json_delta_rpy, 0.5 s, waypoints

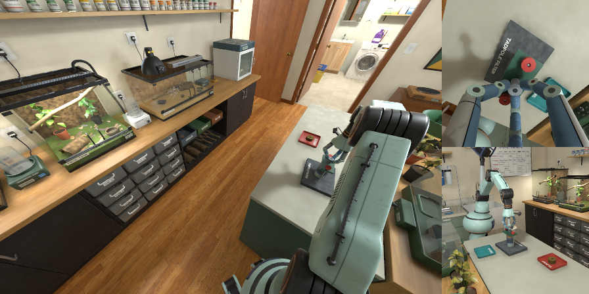R 284 -561 166, 0 2 -100, -84 -55 -1, 20, tips 0 -19 146, 16 8 146, -15 9 146. Base. Camera 47 177 739, 66 -29 -69, -41 -91 0

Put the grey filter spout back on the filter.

{"arm": {"position": {"x": 1.1, "y": -0.4, "z": -17.9}, "grip": 0.15, "thumb": {"thumb_x": 0.0, "thumb_y": 31.2, "thumb_z": -19.8}, "index": {"index_x": -36.1, "index_y": -21.2, "index_z": -31.1}, "middle": {"middle_x": 37.1, "middle_y": -21.0, "middle_z": -31.5}}, "base": {"forward": 0.1, "left": 0.0, "turn_left": 0.0}}
